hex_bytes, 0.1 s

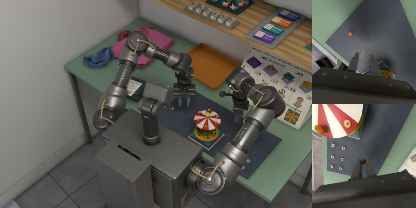R 326 1428 1293, 1 100 0, 22 0 98, 13. L 77 1458 1437, 0 100 0, 100 0 -9, 30. Base. Camera 1566, -3 71 70, 100 5 0

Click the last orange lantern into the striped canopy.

8EF80377D80681E737FFF874748890800800800BB0800800800
